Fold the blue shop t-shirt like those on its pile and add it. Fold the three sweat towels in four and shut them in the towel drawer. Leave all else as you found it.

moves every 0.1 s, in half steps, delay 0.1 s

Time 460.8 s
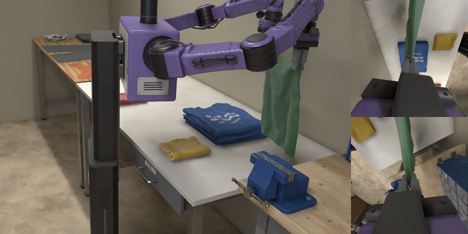C521 R603580579499600499598502520012e550554518 L591580637499600499402499480003e530552690

B450501471
B460501478
R512506509 B477500488
L523512511 B489500495
B485500501
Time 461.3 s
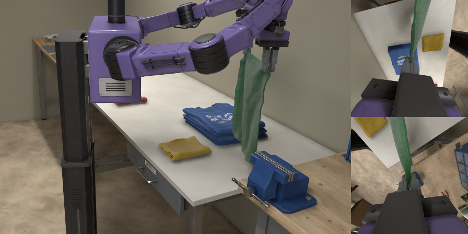C521 R580579566500600500599500513012e527554509 L573579625500600499401500487003e518552682

R508504502 B469500501
B454500501
B447500500
R456484494 B448500500
B457500500
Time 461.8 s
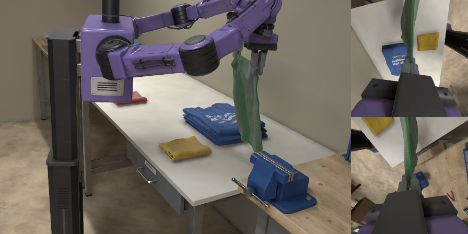C521 R561580564499600500599501513012e504553503 L554580622499600499401499487003e496550682

B471500500
L526508503500500502500 B488500502
L554528507 B496500510
B495500524
L516508507 B489500540
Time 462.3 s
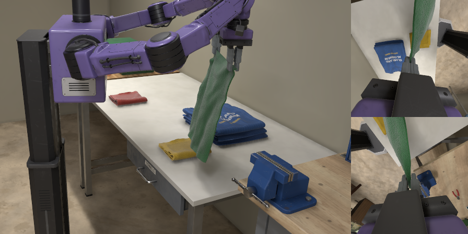C521 R556581566498600500599502516012e500554508 L546581625498600500401498484003e486552680

R472484505 B483499554
B479499565
R452482500 B475499572
L464488496 B474499575
B474499577
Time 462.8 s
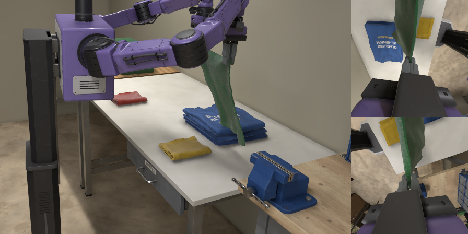C521 R544579597500600500593500538012e507553524 L522579652500600499407500462003e453550696

B476499574
B479499567
L539522516498498504500 B483499557
L518510509 B487499545
R492494496 B491500529
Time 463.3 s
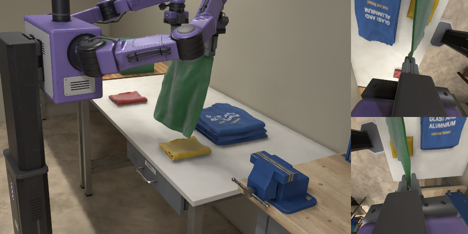C521 R535580626498600499582502557012e511554549 L501581675499600499419499442003e423552698

R483488487 B495500513
R495496486 L495494488
hold
L514506501500500502500
hold
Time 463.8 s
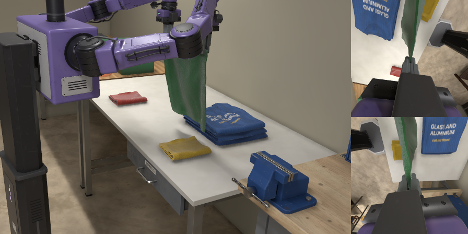C521 R532580627499600500581500559012e511554551 L497580674500600500420500440003e420551698

hold
hold
hold
hold
hold
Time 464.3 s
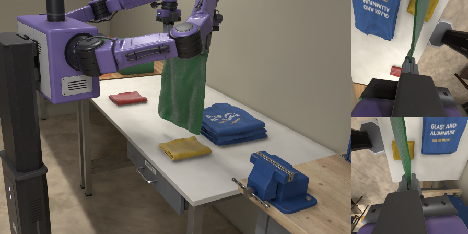C521 R531579627500600500581500559012e511554551 L496579674500600500420500440003e420551698

L502502502
hold
hold
hold
hold
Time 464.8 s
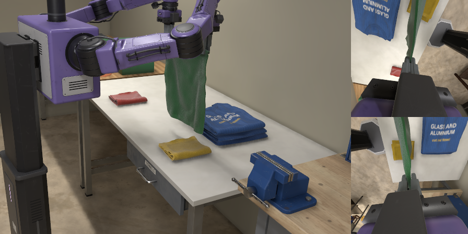C521 R531579627500600500581500559012e511554551 L496579674500600500420500440003e420551698

hold
hold
hold
hold
hold
